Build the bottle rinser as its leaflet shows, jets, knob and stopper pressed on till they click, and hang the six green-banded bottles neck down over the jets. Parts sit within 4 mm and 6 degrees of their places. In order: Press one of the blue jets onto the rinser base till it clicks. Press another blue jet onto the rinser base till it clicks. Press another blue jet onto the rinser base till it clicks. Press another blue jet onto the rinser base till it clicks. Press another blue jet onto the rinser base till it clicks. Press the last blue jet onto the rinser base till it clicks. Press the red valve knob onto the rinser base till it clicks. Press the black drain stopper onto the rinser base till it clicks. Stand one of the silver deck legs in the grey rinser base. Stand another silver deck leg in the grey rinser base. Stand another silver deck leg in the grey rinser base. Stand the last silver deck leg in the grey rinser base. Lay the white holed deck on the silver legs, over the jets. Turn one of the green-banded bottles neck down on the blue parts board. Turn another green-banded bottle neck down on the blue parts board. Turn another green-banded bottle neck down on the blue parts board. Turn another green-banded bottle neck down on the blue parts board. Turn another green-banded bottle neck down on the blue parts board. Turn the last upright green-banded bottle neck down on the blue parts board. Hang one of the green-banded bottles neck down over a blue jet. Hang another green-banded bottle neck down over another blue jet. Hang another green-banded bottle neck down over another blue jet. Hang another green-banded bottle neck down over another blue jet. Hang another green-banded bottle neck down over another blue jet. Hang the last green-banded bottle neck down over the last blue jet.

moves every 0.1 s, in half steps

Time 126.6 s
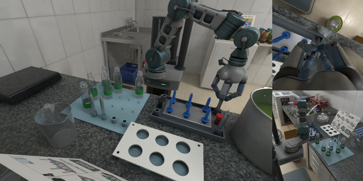C534 R602590379502600497572497431009t500486656i514500656m500514657r486500656e550503427

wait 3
Rt500520488i469500479m501466476r531500478
Rt500510495i484500491m500482490r516500491
Rt500499500i501500500m500501500r499500500
Rt500498500i502500500m500502500r498500500
Rt500496500i504500500m500504500r496500500
Rt500494500i506500500m500507500r494500500
Rt500493500i507500500m500507499r493500500
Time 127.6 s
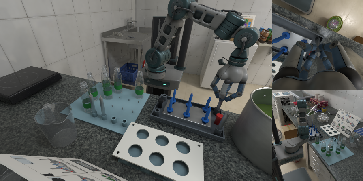C534 R602591379502600497572497431018t500482657i519500657m500519658r482500657e550503427

Rt500496501i504500501m500504500r495500501
Ri501500501
R500490500
R500472500t500499500i501500500m500501500r499500500
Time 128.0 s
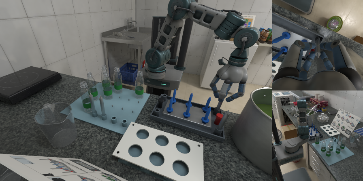C534 R602590379502600497572497431027t500477658i523500657m500523658r477500658e549503428

R494448501t500498500i502500500m500502500r498500500
R484428500
R449434496500502500500r499500500
R404458492500508500500
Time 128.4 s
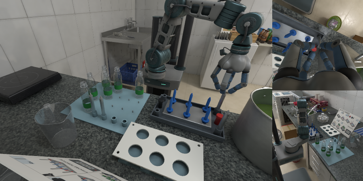C534 R597577379502600497572496430030t500476658i524500658m500525658r476500658e545501431

R368482490502512502500
R358492489504514501500
R358496489504516501500
R356496490502518502500
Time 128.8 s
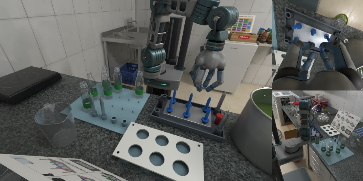C534 R569575377502600498564498424030t500476658i524500658m500525658r476500658e528499438

R354496492502520504500
R356496492504520503500
R358496489502520502500
R358496489500522502500
